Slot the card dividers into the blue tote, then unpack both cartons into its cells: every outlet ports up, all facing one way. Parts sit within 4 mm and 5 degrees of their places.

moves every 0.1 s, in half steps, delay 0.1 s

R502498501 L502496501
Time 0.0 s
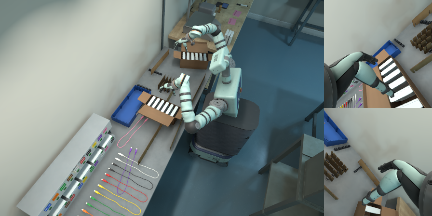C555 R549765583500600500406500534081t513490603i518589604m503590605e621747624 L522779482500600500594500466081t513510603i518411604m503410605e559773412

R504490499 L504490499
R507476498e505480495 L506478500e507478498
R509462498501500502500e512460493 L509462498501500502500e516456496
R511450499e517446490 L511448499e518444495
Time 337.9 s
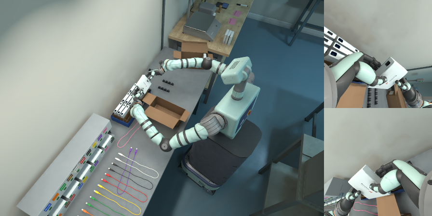C555 R484779511448518416430547554018t512524604i520554605m505554605e597765544 L474784494549479585571453447020t513478604i520446606m505446605e521802394

Rt500503499i500498499m500498499 Li499507498
Rt500499500i500501500m500501500 Lt501485496m500508497
Rt500499500i500502500m500502500
Rt500499500i500502500m500502500
Rt500498500i500503500m500503500
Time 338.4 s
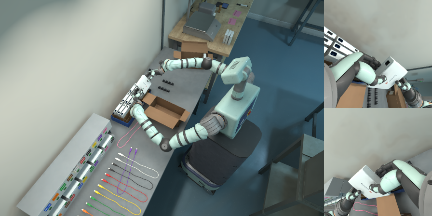C555 R484779511448518417430547554021t512522604i520555606m505555605e597765544 L474784494549479585571453447018t513477604i520446605m506446605e521802394

Rt500496500i500504500m500504500 L504496501
hold
Rt500498500i500503500m500503500
hold
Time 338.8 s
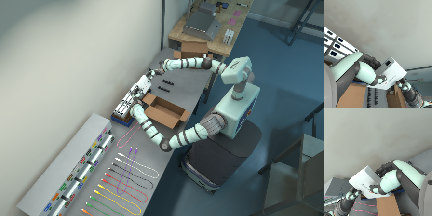C555 R484779512448518417430547554028t512518604i520559606m505559605e597765544 L474784494549479585571453447018t513477604i520446605m506446605e521802394

R506496502 L502496499
R512494510 L497498489
R523492523502500501500t501501500i500499500m500499500 L493500481499500502500
R539492540506498500500 L493494481496500505500
R555496555511494499500e541498547 L494486486490500512500
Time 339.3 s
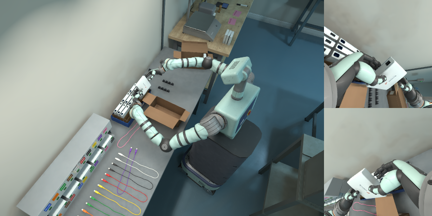C555 R485779514448519417430546554030t512518604i520561606m506561605e599765546 L473784492549480585571453448018t513477604i520446605m506446605e521802393

R572504563519488499500e554500552 L496478491483502518500
R583510567525484499500 L499472496479502523500
R588510566528482497500 L501468496477502525500
R586512563528482497500 L500466494474502526500
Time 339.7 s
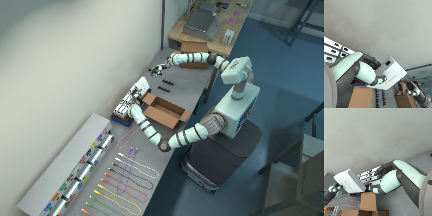C555 R499780527454530417426540555028t513519604i520560606m505560605e611764558 L471781489551496586576457452018t513477604i520446605m506446605e518796391

R586512565528482497500 L497468495474502526500
R586514565528482497500 L499472496476504529500
R586514565528482497500 L501474496476504529500
R586512565528484497500 L501478496474502526500
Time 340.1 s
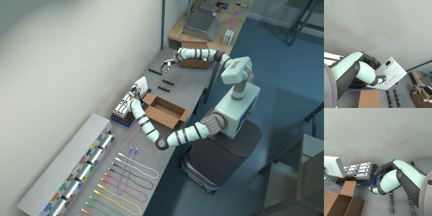C555 R518784542465548420420529553028t513519604i520560606m505560605e626765567 L470776488551523583583464458018t513477604i520446605m506446605e514785390

R586512565528484497500 L499484496474502526500
R586514565528482497500 L499488496476504529500
R586514563528482497500 L501490496476504529500
R584514563528482497500e559494510 L501492496474502526500
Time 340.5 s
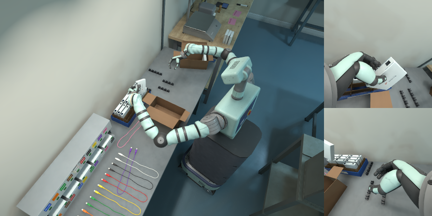C555 R536788557475565428415520548028t513519604i520560606m505560605e641765572 L469774487546548575589474462018t513477604i520446605m506446605e511777390

R584514563528482497500e556490507 L501492498474502526500
R584512565528484497500 L501492498476502527500
R584512563528484497500 L501494496476504527500
R584514563528484497500 L501498496474504526500
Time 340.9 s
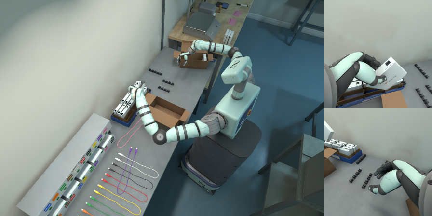C555 R554792571484579441409512540028t513519604i520560606m505560605e655763574 L468774486535570562592486464018t513477604i520446605m506446605e510770391

R582514562528484497500 L501502496474502528500
R583514560528484497500 L501506496476502529500
R585514561528482497500 L501512498476504527500
R585516561528484497500 L501516498474504526500
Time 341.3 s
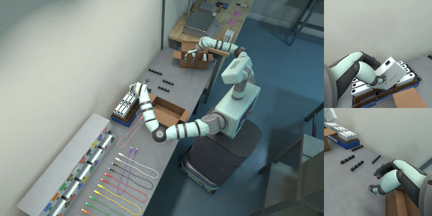C555 R572797586491590457405505531028t513519604i520560606m505560605e668762574 L468776485520586546593498464018t513477604i520446605m506446605e509767393

R583516560528484497500 L501518496474502526500
R583514560528484497500 L501520496476502527500
R583514560528484497500 L501520496477502525500t502486496i499508497
R582516558528484497500 L503516497480502521500
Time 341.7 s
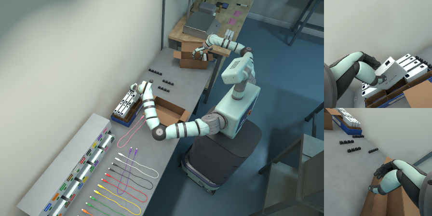C555 R591801601496597476402501520028t513519604i520560606m505560605e679761571 L467781485502596528592509461018t513477604i520446605m506446605e509766395

R576514554526486497500 L502510499486502515500
R568510548524488496500e523492492 L501506498491502510500
R549508534517490498500e511492497
R530504519511494499500e504498499
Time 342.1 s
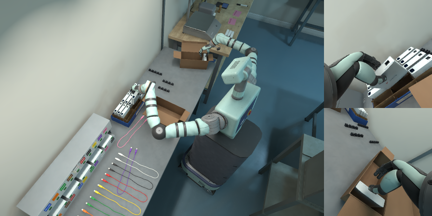C555 R607804614499600495400500509028t513519604i520560606m505560605e686759569 L467784484491598517590515458018t513477604i520447605m506447605e508766397

R514498508
R506498502502500499500
hold
hold
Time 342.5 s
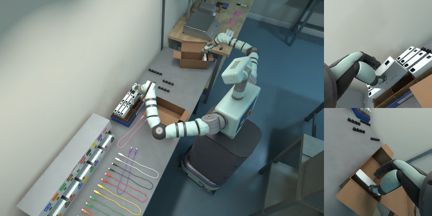C555 R611806617500600500400500506028t513519604i520560606m505560605e688759568 L466784484490598516590516458018t513477604i520447605m506447605e508766397

hold
R501496496
hold
L500498494
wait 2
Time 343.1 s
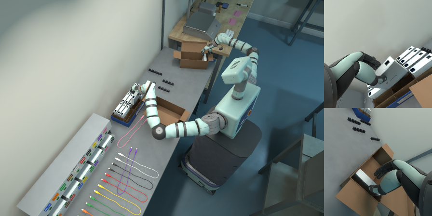C555 R611806617500600500400500506028t513519604i520560606m505560605e688759568 L466784484491598516590516458018t513477604i520447605m506447605e509766397

hold
R499506498 L500504500496500501500
R499514496 L499510502494500500500
R499520496 L499518502
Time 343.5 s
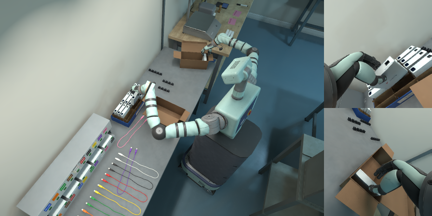C555 R611806617500600500400500506028t513519604i520560606m505560605e688759568 L466785484490598515590515458018t513477604i520447605m506447605e508766397

R499522498500498500500 L500524500
R497520497 L500530500
R497516497501500498500t500502500i500497500m500497500 L499532502
R499512498499500496500t500504500i500494500m500495500 L499526502
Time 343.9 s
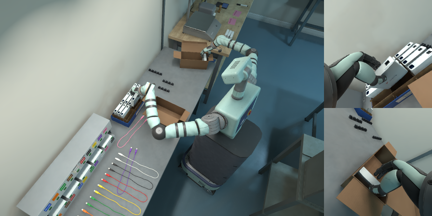C555 R610811617500600500400500505028t513519604i520560606m505560605e687762569 L466791484491599514590514458018t513477604i520447605m506447605e509769398

R499510498499500496500t500504500m500495500 L500520500
Rt500504500i500494500m500495500 L504516495
R501500498t500498500i500499500m500495500 L507514489499502498500
Rt500503499i500497499m500499499 L500510492496502493500
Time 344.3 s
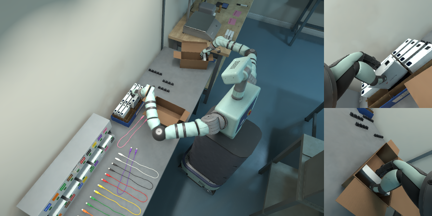C555 R610814617503600499400503505020t513522604i520555606m505555605e686763569 L465797485491599514590514458018t513477604i520447605m506447605e509772397

Rt501510497i499495498m500497498 L490510499492500490500
Rt501516496i499493498m500496498 L489510511486500490500
Rm499495498 L493508519483502493500
Ri499493498m499494498 L499504512488502497500
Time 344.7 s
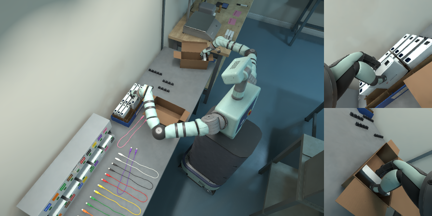C555 R610814617503600500400503506018t513523604i520554605m506554605e686763569 L464800485497600507590506457018t513477604i520447605m506447605e509772401

L501500502
Ri499492497 L501496498
hold
hold
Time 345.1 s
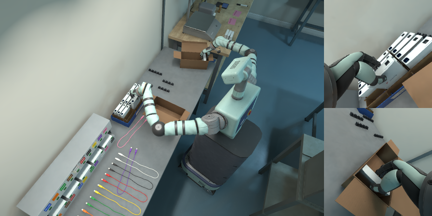C555 R610814617503600499400503505018t513523604i520554605m505554605e686763569 L464801487499600502590502456018t513477604i520447605m506447605e508771405

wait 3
R499498496
R497498495
hold
hold
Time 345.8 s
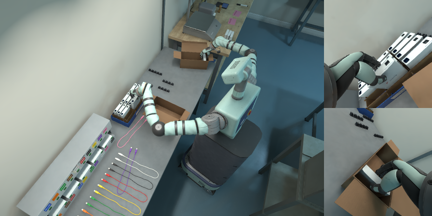C555 R610814617503600499400503506018t512523604i520553605m505554605e686763569 L464801487499600502590502456018t513477604i520447605m506447605e508771405

hold
R501484498 L500506500496500499500
R501468498 L499518502495500496500
R501442498 L499526502493502496500
R501420496 L501530502493502496500t501485496i499507498
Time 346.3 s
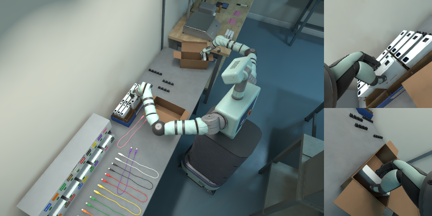C555 R609811617503600499400503505018t512523604i520553605m505554605e686762569 L464803487500600500590500456018t513477604i520447605m506447605e508772406

R501408496 L500524500494502498500
R499404496 L501516498t500489497i499505499m499506498
R496416493498502499500 Lt500496499i500502499m500502499
R487432486496502499500 L501500496t500501500i500499500m500499500
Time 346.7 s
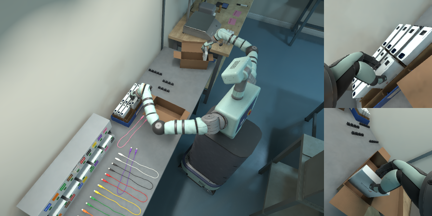C555 R609796617503600500400503505018t512523604i520553605m505554605e685755569 L463808488502600496589496454018t513477604i520446605m506447605e509774409

R468458473489506501500 L501498498t500501500i500499500m500499500
R450478457483510502500 Lt500502500i500498500m500498500
R432490444479514502500 Lt500502500i500497500m500497500
R423494435474516503500t502515496 L501496496t500505500i500494500m500492500
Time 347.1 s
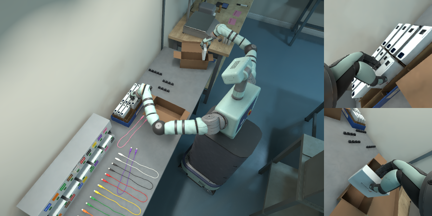C555 R603784611503600492401503510018t512523604i520553605m505554605e681753570 L464809488502600496589496454022t513479605i520445605m505445605e509774409

R419494432474516503500 L501484496t500504500i500494500m500492500
R419494432474514503500 L501472498t500502500m500493500
R421494434474516503500 L501466498505498495500m500498500
R421496433474516503500 L501466496508498492500m500501500
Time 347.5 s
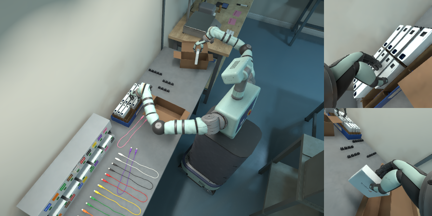C555 R585783596499596473402505521018t513523604i520554605m505554605e672755573 L463806488502600496589496454032t513483605i520439605m506437605e509773409

R421494433474516503500e448506506 L502474494514498487500
R419494432472516503500e443508505 L502482494519496483500
R419494432472516503500e441510502 L502484492522494479500
R421496433474516503500 L502484492525492478500
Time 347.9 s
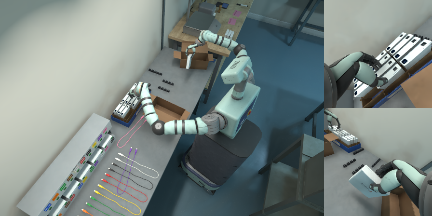C555 R567782581494589454405509531018t513523604i520554605m505554605e661757574 L464801488511599506589493456032t513483605i520438605m506438605e508772407

R421496433474516503500 L502486492525492476500
R421496433474516505500 L502486494525494476500
R423498435474518505500 L502486494525494476500
R423496433474518503500 L502486494525494476500
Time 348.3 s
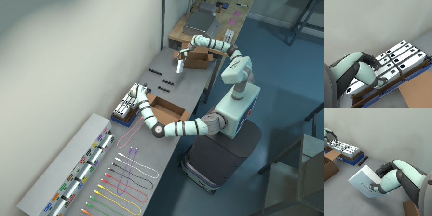C555 R549782566486578438410515540018t513523604i520554605m505554605e649759574 L464799487527593525590485458032t513483605i520438605m506438605e509773402

R421496433474516503500 L504488495527494476500
R421496433474516503500 L504488495527492476500
R423498433472516503500 L502488492525492476500
R423496433474518505500 L504486495525494476500
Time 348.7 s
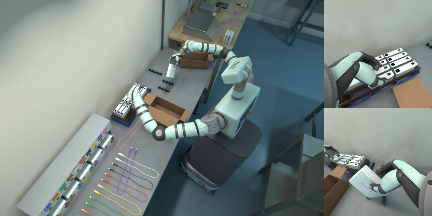C555 R531781551477564427415523547018t513523604i520554605m505554605e635761571 L465796487541579545588477459032t513483605i520438605m506438605e510775399

R423498433474518505500 L505486495525494476500
R423496433474518503500 L505488495525494476500
R423498433474516503500e430504460 L504488495525494476500
R423498433474516503500 L505488497525492476500
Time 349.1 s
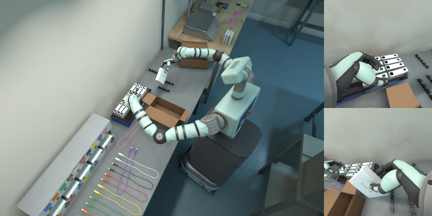C555 R513781536466548419421532552018t513523604i520554605m505554605e621764564 L465793486552560561585469458032t513483605i520438605m506438605e511779396

R423498435474518503500 L505490497527492476500
R424498436474518503500 L507490498527494476500
R430498439476516504500 L507488498525494476500
R440498448478514504500 L507486498525494476500
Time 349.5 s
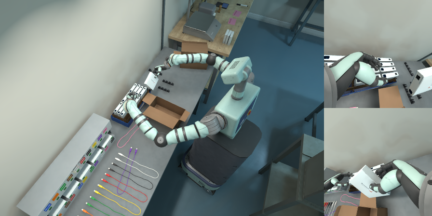C555 R495780520456531416426541554018t513523604i520554605m505554605e606765553 L466791486557537573581462456032t513483605i520438605m506438605e513784393

R458496464484512504500 L509488498525494476500
R475496477491508502500 L509490498525494476500
R491498489496504501500 L508488500525492476500
L508488500525492478500
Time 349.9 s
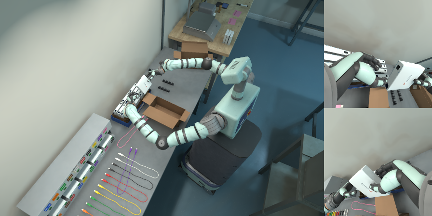C555 R484780511449520416430547554018t513523604i520554605m505554605e597766543 L467788486558511581576457452032t513483605i520438605m506438605e515790392

L507488498524494480500
L507490498522496481500
L506492500514496485500
L506494500508498492500
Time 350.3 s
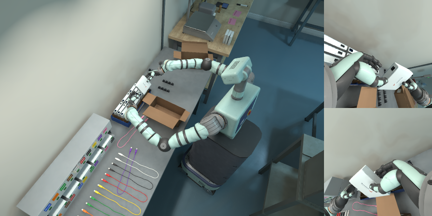C555 R483780511448519417430547554018t513523604i520554605m505554605e597766543 L467785486554487583571454447032t513483605i520438605m506438605e518797392

hold
hold
L504498501500500500500
hold
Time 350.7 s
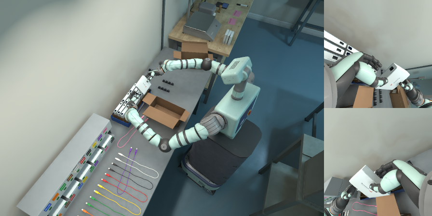C555 R483780511448519417430547554018t513523604i520554605m505554605e597766543 L468785486552482583570453446032t513483605i520438605m506438605e519798392

hold
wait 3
R508494502 L505494504
hold
hold
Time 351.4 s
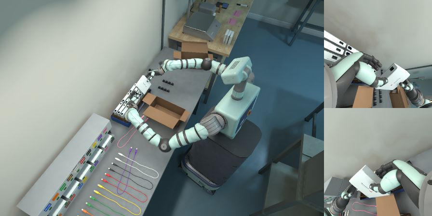C555 R484780511448519417430547554018t513523604i520554605m505554605e597766543 L468785486552482583570453446032t513483605i520438605m506438605e519798392

hold
L511500507504498499500
L519502515507496498500
L525500523505498497500
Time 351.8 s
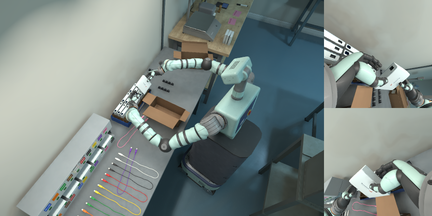C555 R484780511448519417430547554018t513523604i520554605m505554605e597766543 L469785487551480583570454446032t513483605i520438605m506438605e520799392

L526496528505498497500t500497500i500502500m500503500
L522492527t500495500i500504500m500505500
Rt503515495i499493498 L517492519i500504500m500505500
L512494510t500496500i500504500m500505500
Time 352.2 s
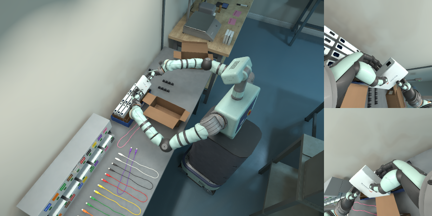C555 R484780511448519417430547554018t513523604i520554605m505554605e597766543 L473785493550477584570454445026t513480605i520441605m506442605e521802393

L505496504t499496500i500504500m500505500
Lt499496500i500504500m500505500
Lt500501500i500504500m500500499
Lt500497499i499500500m500502499
Lt501491497i499502499m500504498
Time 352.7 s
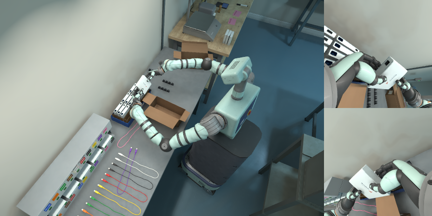C555 R484780511448519417430547554018t514524604i520554605m505554605e597766543 L473785494550477584570454445020t513478605i520445605m506445606e521802394

Rt501511497i499494499m500495498 Lt501484496i499504499m499507498
Rt500504499i500498499m500498499 Lt501484495i499506498m499508497
Rt500499500i500501500m500501500 Lt501486496i499507498
Rt500499500
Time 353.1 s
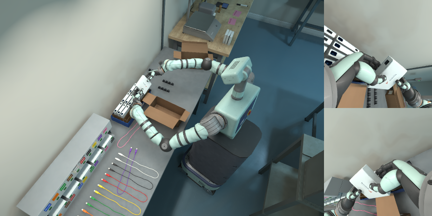C555 R484780511448519417430547554018t514523604i520555606m505554605e597766543 L474785494550477584570454445018t513476604i520444605m505445605e521802394

Rt500498500i500502500m500502500
Rt500498500i500502500m500503500
Rt500496500i500504500m500504500
Rt500498500
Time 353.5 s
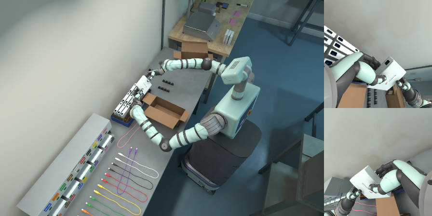C555 R484780511448519417430547554024t513521604i520557605m505557605e597766543 L474785494550477584570454445018t513476604i519445605m505446605e521802394

Rt500498500i500503500m500503500
hold
R506496502 L502496499
R512494510 L497498489
R521492520t499500500i500499500 L491500479499500502500
